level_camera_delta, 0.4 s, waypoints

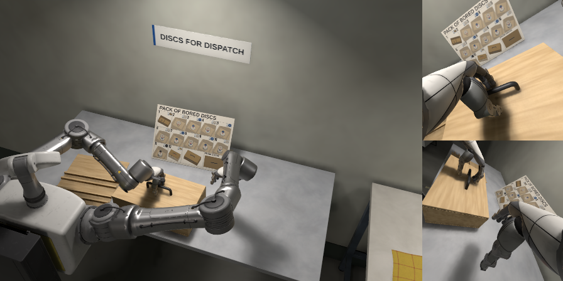R 78 1342 1131, 0 100 0, -66 0 75, 104, tips 9 -11 133, 25 110 136, 6 112 135, -12 113 131. L -212 1392 1173, 6 99 -8, -20 -7 -98, 53, tips 13 -15 134, 25 -85 135, 6 -84 135, -12 -82 131. Base. Camera 1539, 1 68 73, 100 -2 0

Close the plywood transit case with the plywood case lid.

R500500500t501500500i500502500m500500500r500500500 L500500500500500500534t497518500i500482500m500482500r500479500 B500500500
